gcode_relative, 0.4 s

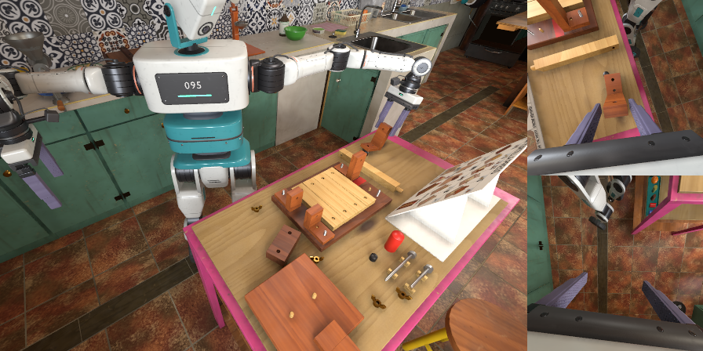R 341 -390 175, 0 0 -100, 92 40 0, 128. L 17 744 106, 9 -21 -97, -93 -37 0, 64. Base. Camera 882 137 678, -73 8 -68, 9 100 1

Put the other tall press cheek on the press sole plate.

T2 G91 G1 X0.1 Y-0.3 Z-1.8 A0.0 B0.0 C0.0 S24.2
